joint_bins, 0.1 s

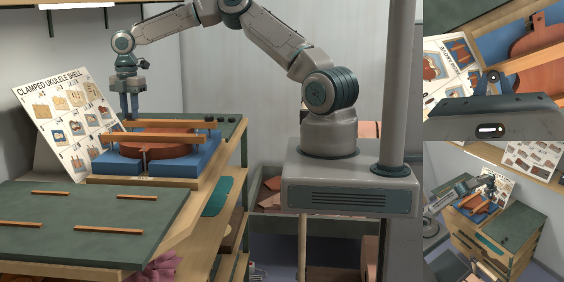R joints 39 53 49 73 -40 71 -62, 665 -136 1012, 0 0 -100, -96 28 0, 27. Torso joints 564. Base. Camera 104 1244 1346, 20 -94 -28, -98 -20 -4

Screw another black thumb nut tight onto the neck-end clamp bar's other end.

124 124 119 129 136 125 165 0 128 128 128 128
